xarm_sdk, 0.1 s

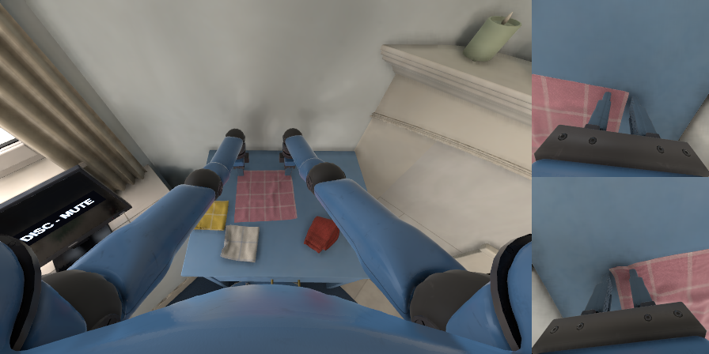R 674 -108 195, 0 0 -100, -100 -2 0, 33. L 673 123 195, 0 0 -100, 100 2 0, 34. Base. Head 0 56. Camera 102 0 987, 56 0 -83, 0 -100 0
right.set_servo_cartesian([674.2, -107.5, 195.1, -179.9, 0.1, -88.8])
right.set_gripper_position(298)
left.set_servo_cartesian([672.5, 123.2, 194.7, 179.9, -0.1, 91.2])
left.set_gripper_position(308)
base.move(0.0, 0.0, 0.0)
head.move(0.0, 56.2)

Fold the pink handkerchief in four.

right.set_servo_cartesian([674.2, -107.5, 193.4, -179.9, 0.1, -88.9])
left.set_servo_cartesian([672.3, 123.2, 192.3, 179.9, -0.1, 91.3])
base.move(0.1, 0.0, 0.0)
